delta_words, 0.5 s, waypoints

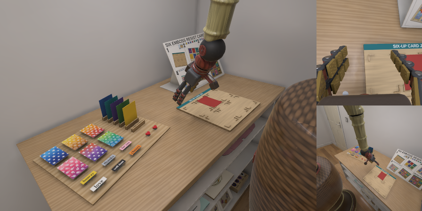R 99 391 783, -24 83 50, 72 -19 67, 86. Base. Camera 489, -2 49 87, 100 5 0

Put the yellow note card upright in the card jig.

R left 121 up 7 near 88 tipaway 16 ccw 10 tipleft 26 B500500500
